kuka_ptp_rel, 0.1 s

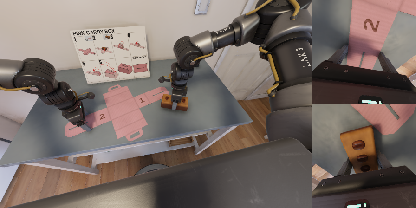R joints 110 26 -119 119 -64 6 -67, 459 -194 28, 0 0 -100, 92 -40 0, 66. L joints 111 37 -125 122 -63 3 96, 449 272 13, 0 0 -100, -96 -28 0, 91. Torso joints 680. Camera 123 -16 507, 58 -12 -80, -21 -98 0

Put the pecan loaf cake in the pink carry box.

R: PTP_REL {A1 1.22, A2 -1.91, A3 0.25, A4 -0.56, A5 0.46, A6 1.61, A7 0.46}
R: GRIP(64.6)
L: PTP_REL {A1 -0.15, A2 0.24, A3 0.05, A4 -0.49, A5 0.32, A6 0.32, A7 -1.14}
L: GRIP(89.7)
